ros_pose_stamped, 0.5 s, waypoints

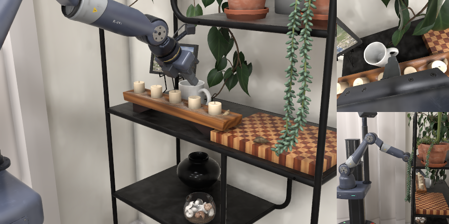R 90 697 122, -1 69 -72, 100 2 0, 0. Camera 945 -189 438, -70 64 -32, 68 73 -3
pose: {position: {x: 0.0904, y: 0.6970, z: 0.1217}, orientation: {x: -0.651, y: -0.661, z: -0.260, w: 0.267}}
gripper: {position: 0.0000}

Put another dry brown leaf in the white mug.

pose: {position: {x: 0.2378, y: 0.6823, z: 0.1111}, orientation: {x: -0.429, y: -0.803, z: -0.196, w: 0.365}}
gripper: {position: 0.0260}
